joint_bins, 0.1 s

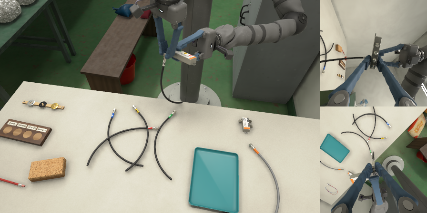R joints 93 9 -70 55 130 -138 -43, 661 -73 299, 4 -3 -100, -65 -76 -1, 9. L joints 46 30 -66 105 -48 -27 12, 636 -42 281, 73 -63 25, -29 4 96, 16. Camera 1228 13 753, -61 -13 -78, -16 99 -4

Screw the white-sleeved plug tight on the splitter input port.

129 128 128 128 128 128 128 11 128 128 128 128 128 128 128 1
